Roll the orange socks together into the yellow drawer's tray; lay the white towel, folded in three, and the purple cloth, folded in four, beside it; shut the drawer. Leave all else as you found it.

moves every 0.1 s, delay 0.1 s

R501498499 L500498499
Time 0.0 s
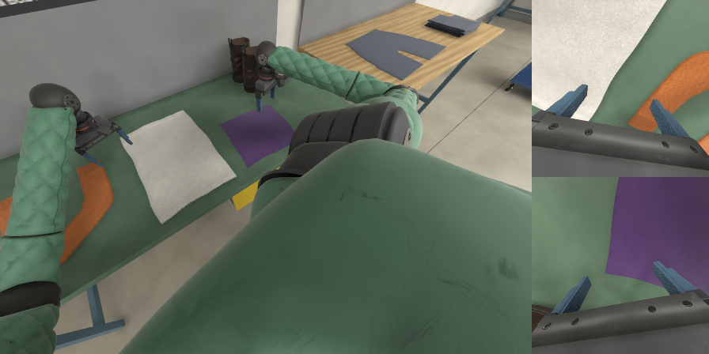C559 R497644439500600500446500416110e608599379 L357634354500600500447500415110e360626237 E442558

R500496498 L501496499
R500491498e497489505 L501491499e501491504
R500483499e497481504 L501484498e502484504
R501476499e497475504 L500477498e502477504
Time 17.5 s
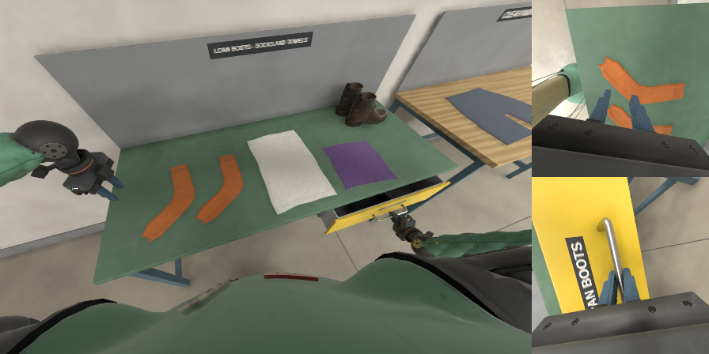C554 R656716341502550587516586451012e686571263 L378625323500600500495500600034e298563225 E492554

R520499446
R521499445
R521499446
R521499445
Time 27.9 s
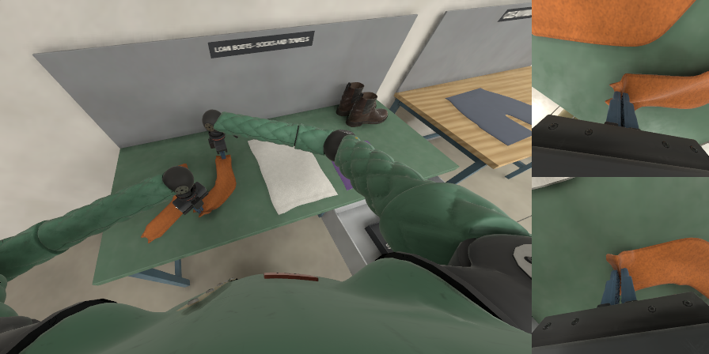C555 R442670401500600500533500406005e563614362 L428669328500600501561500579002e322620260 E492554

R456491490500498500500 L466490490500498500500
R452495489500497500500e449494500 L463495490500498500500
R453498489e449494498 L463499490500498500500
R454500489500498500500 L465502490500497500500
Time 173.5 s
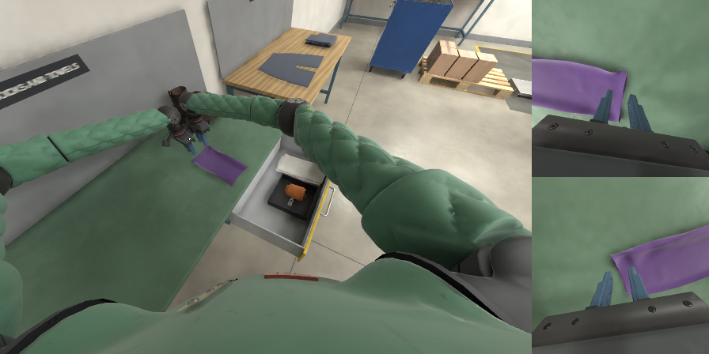C555 R414670425500600490581494441028e521589366 L403670408510599504420506560028e329584303 E492554

L500498499
hold
hold
hold
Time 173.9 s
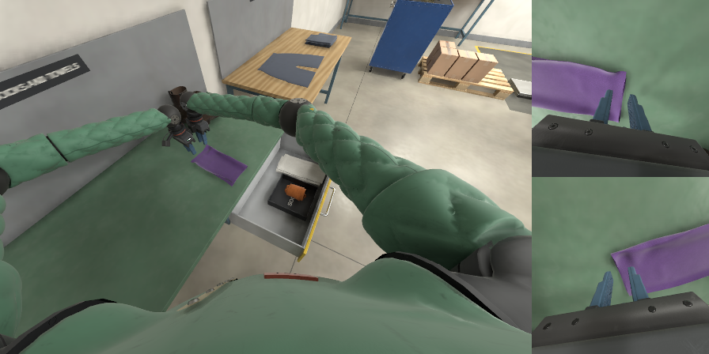C555 R414670425499599490580495441028e523589367 L403669408509600504420505560028e330584303 E492554

R503497499 L503497499
R504496499 L503497499
L502497499
hold
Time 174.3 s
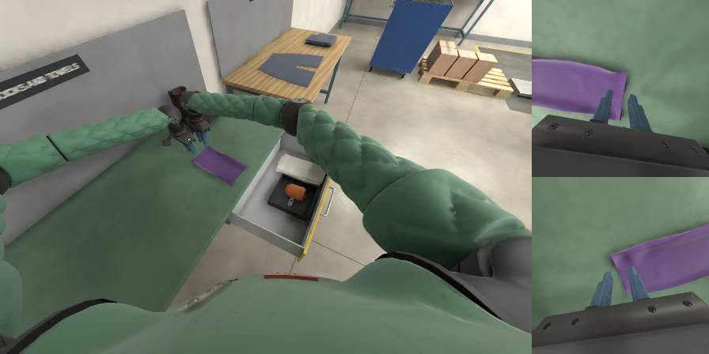C555 R414669425499599490580495441028e524589367 L404669408509600504420505560028e330584303 E492554

hold
hold
R503510497498497497520 L503510497498498496520e506508505
R504522496496494494500 L504521496496496494500
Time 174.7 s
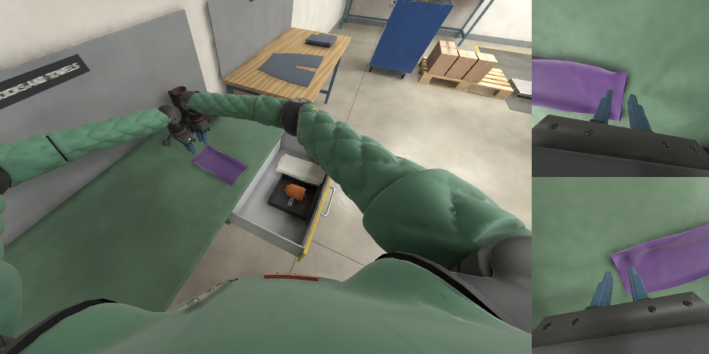C555 R415669425499599490581494441028e524589367 L404669408509599504420505560028e330584303 E492554

R503525496496495494500 L503525496496496495500
R502520498498497497500 L503521497498498497500
R503517498 L503518498
R504515497 L503515498
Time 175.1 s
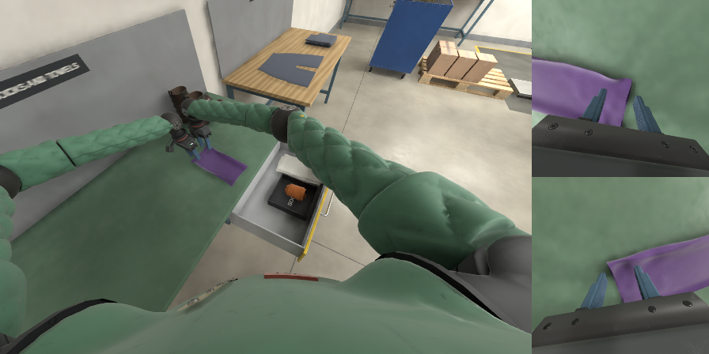C555 R415679424507599485584486447048e516593363 L405679407516599500418514556048e332588303 E492554

R503509498 L503509498
R503505498500500499500
hold
hold
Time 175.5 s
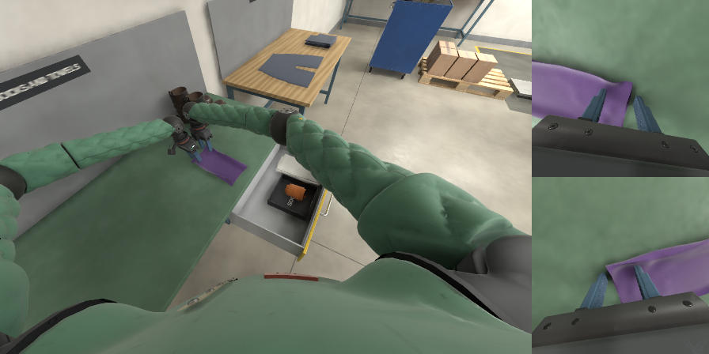C555 R415682425506599486584487447048e514595364 L405682408515599501418512556048e332590305 E492554

hold
R503501499500500499500 L501501498497499501500
R504498500501500500500 L501497498496499503500
R505495502502500500500 L501494497496500504500
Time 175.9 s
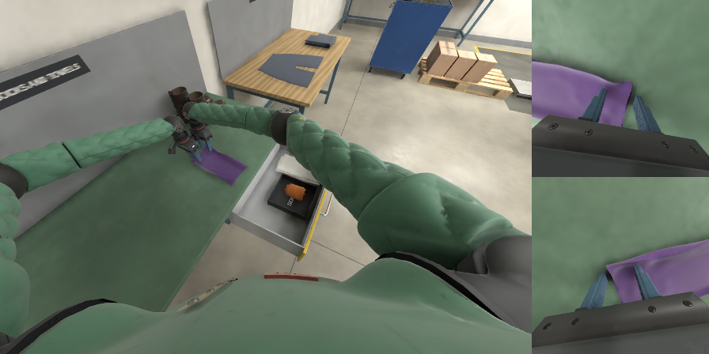C555 R415681425506599487584488447048e515595364 L405682407513599499417512555048e332590305 E492554

R505492503502501500500 L501491497497500504500
R503494500502501501500 L501495497
R502501498502500501500 L501501497500500502500
R503506498501500501500e486504494 L501506497
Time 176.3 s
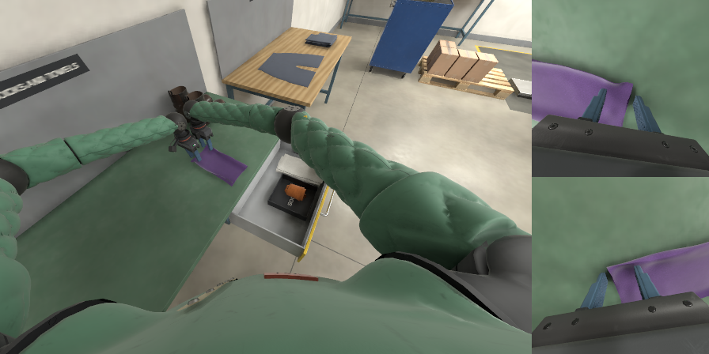C555 R417680425505599490583490446048e519594364 L405681406509600496417510555048e333588306 E492554

R502506499501500501500 L502506498501500502500
R502503500 L501504499
hold
R502503500
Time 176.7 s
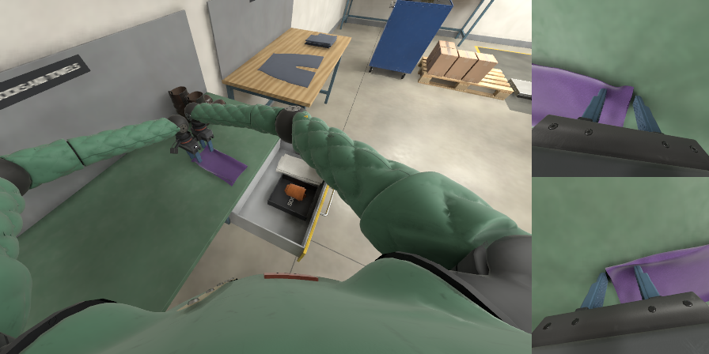C555 R416682426503600491584492446048e520594365 L405682406506600497417507555048e334589307 E492554

hold
hold
R503503500500500500479 L501502499500500499478
hold
hold
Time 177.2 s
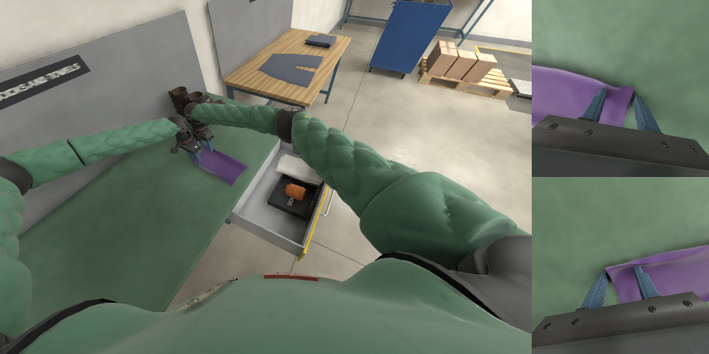C555 R416682426503600491584493446047e519594365 L405682407506600497417507555048e334589308 E492554

hold
R504502498499501499497 L504501498
Le505502505
R503502498
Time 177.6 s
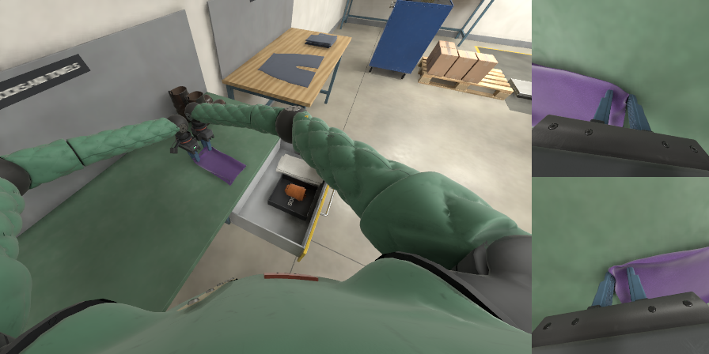C555 R416682426503600491584493446024e520594365 L404682406506600497417507555026e334589307 E492554

hold
hold
hold
R505502497500500499490 L504501497500500499490
R506502497500500499490 L505501497500500499490
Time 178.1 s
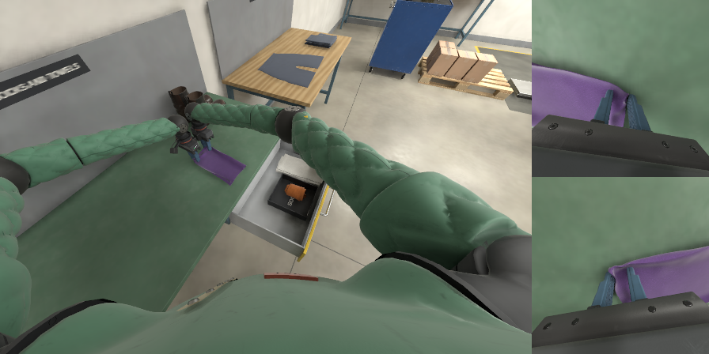C555 R416682426503600491584493446024e520594365 L404682406506600497417507555026e334588308 E492554

R506502497499500499490 L505501497499500500490
R505502497499500499490 L503501498499500500492
R503502498499500500493 L501501499500500500494
R502502499500500500493 L500501499500500500495
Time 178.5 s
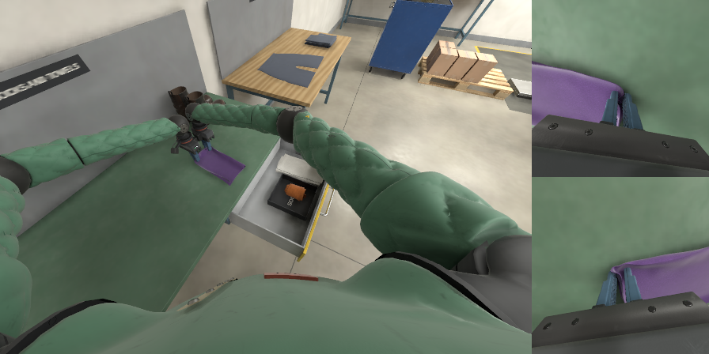C555 R417682425503600491584493446015e521595365 L405682406507600496417508555011e334588308 E492554

L500502498500500500495
R502500499 L501500498500500500495
R504491497501500501500 L503490497501500502500
R507480496502500503500 L506480495502500504500
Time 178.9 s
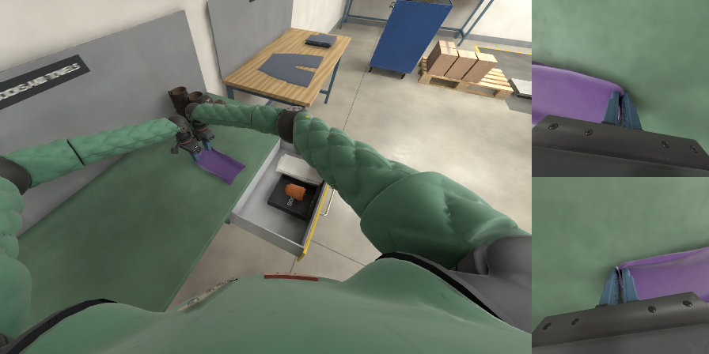C555 R417682425503600491584492446008e521595365 L405682406507600497417508555008e334589308 E492554

R511472494502501505495 L510472493504500505500
R513472492503501506500 L512473491505500505500
R515475490503500507500 L515476489506500505500
R517479488503500508500e532497506 L518479488507500505500e501493504
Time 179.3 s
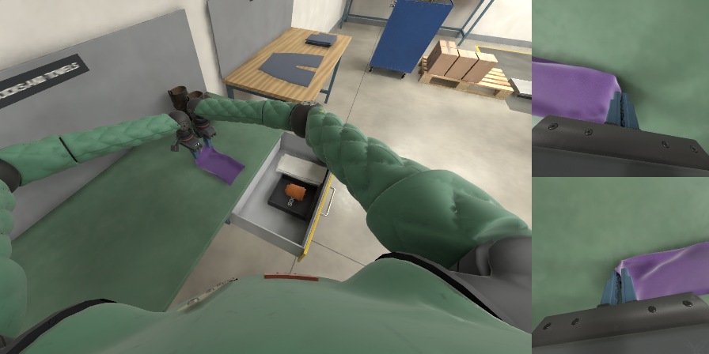C555 R421674423497600494583499445003e534592368 L409673403501600502416500555003e332584306 E492554

R519481487503501509500 L520481488508499505500
R519482488503501508500 L519483488508499505500
R513489492502500505500 L512489492505500503500
hold
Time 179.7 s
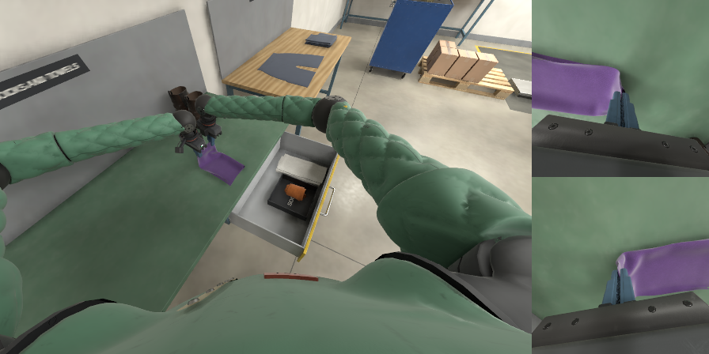C555 R428666418486599500582511445003e552590371 L416666399494599513416488554003e330581306 E492554

L500499499
hold
hold
hold
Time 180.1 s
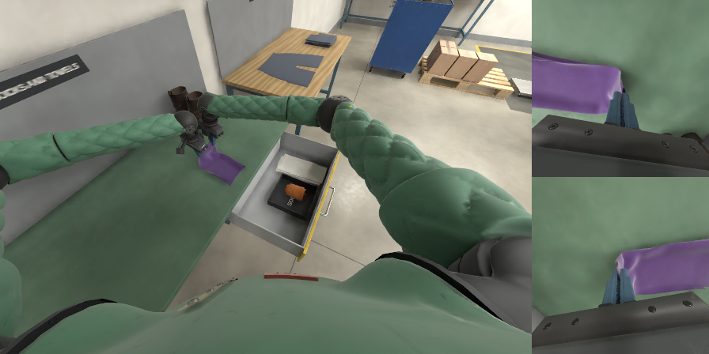C555 R428665418485599500582513445003e554590371 L416665398494599514417487554003e330581306 E492554

hold
R501499499 L501499499
hold
hold
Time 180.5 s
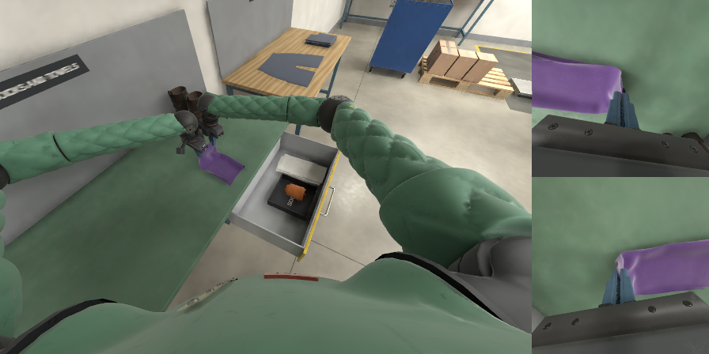C555 R429665418484599500582513445003e554590371 L417665398494599514417487554003e330581306 E492554

hold
hold
R514496490503502506500 L513496489504500506500
R527494480507503510500 L525494479507501511500
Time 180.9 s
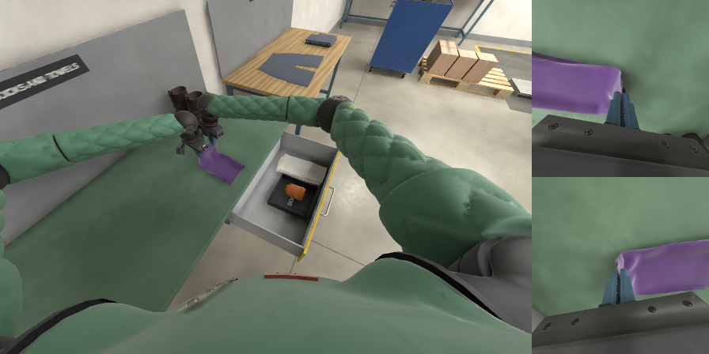C555 R428665417485599500582513445003e554590371 L416665398494599514417487554003e330581306 E492554

R536497476508503513500 L534496474509501512500
R535501476508502512500 L534501476508500512500
R533508477507502511500 L531509477507499511500e523510523
R530512478507502511500 L530512479507499511500e526513524
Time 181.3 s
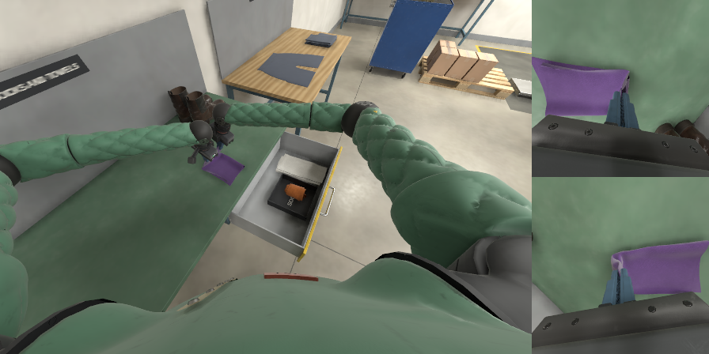C555 R440664409470595511577531444003e577594368 L427664389479594525420468552003e334583311 E492554

R528514480506501510500 L528513480506499510500e527516523
R527514481506501509500 L527514481505499509500e528518522
R524514484505501508500 L523514483505499508500
R521514486504500507500 L521515485505499507500
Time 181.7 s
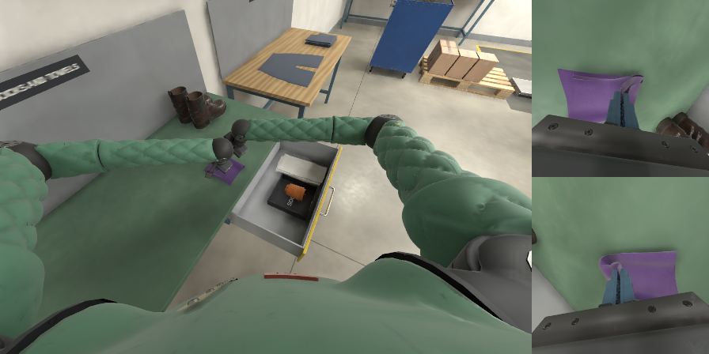C555 R451670401457588521570547446003e596601360 L439670381466588533425453547003e344588320 E492554

R519515487504500506500 L519515487504499506500
R517515488504501505500 L517513488504500505500
R510509492503501504500 L510508492502500503500
hold
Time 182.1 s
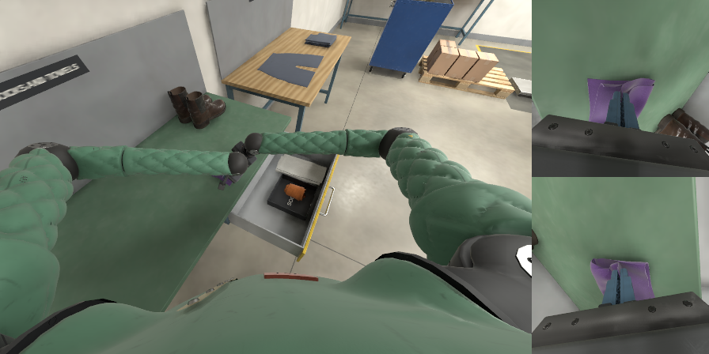C555 R459677396450583526565556449003e607608353 L446677376458582538429444543003e352595325 E492554

hold
hold
hold
hold
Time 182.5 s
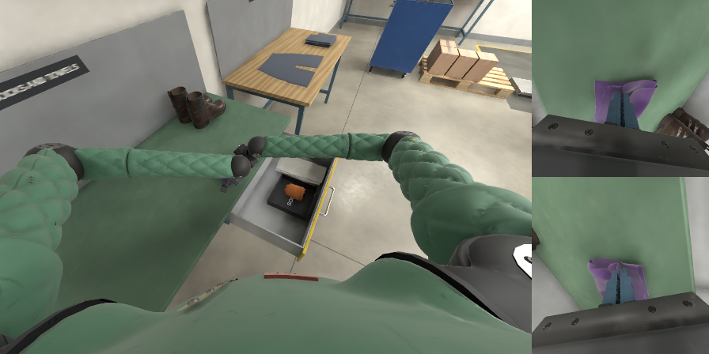C555 R460678395449581527564557449003e609609352 L447678375457582538430443543003e354596326 E492554

R499499499 L499499499
R498499499 L498499499
hold
L499499499
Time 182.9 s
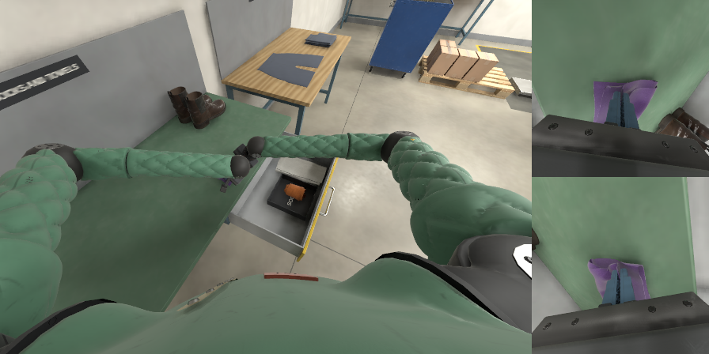C555 R459678395449581527564557449003e608609352 L446678375457582538430443543003e353596325 E492554

hold
R500499499500500500527 L500499499500500501527
hold
hold
hold
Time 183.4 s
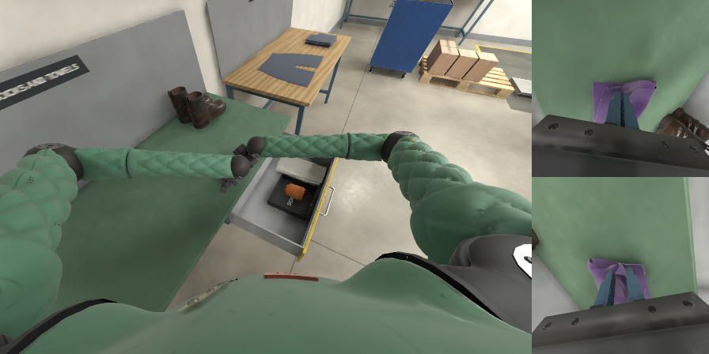C555 R459678395449582527564557449030e608609352 L446678375457582538430443543003e354596325 E492554

hold
hold
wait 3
R506495494 L507494494
R516489488 L517488487
